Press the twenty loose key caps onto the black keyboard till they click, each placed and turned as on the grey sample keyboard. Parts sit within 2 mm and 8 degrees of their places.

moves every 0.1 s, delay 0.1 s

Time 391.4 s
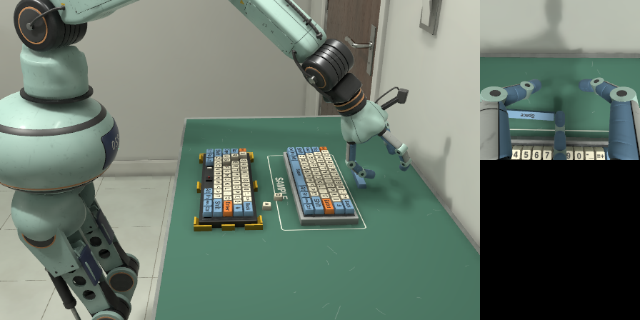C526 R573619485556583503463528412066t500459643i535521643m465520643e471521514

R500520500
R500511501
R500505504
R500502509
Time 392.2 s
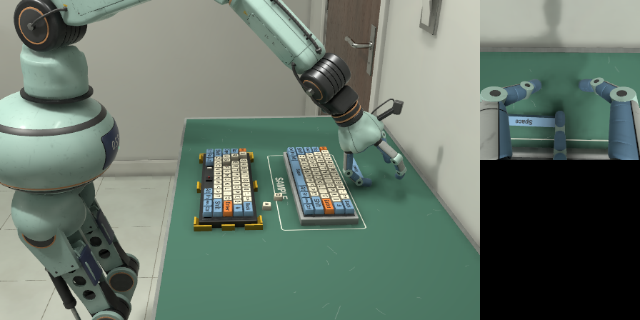C526 R574627492556583503462528412066t500459643i535521643m465521643e473524516

R502500531
R502500532
R501500527
R501500520
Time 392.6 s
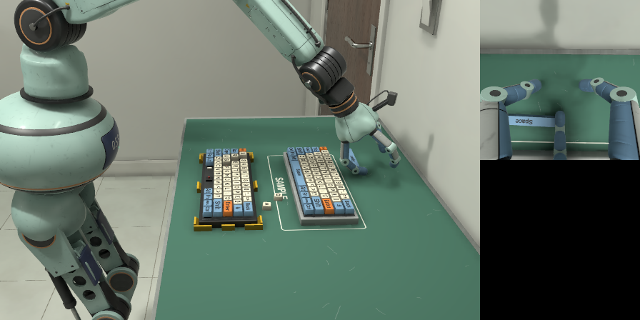C526 R574627506556583503463528412066t500459643i535521643m465521643e474521523

R501500510
hold
R500496498
R500491496
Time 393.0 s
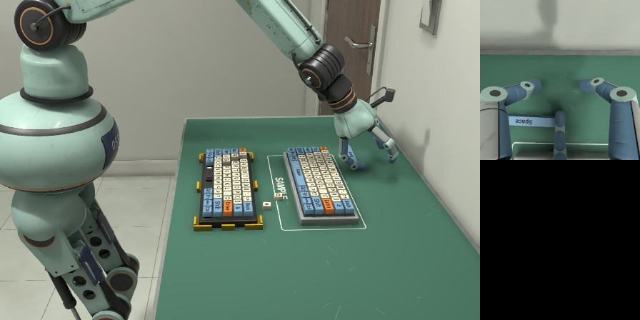C526 R575627509556583503463528412066t500459643i535521643m465521643e475520526

R500484495
R500480495
R500486497
hold
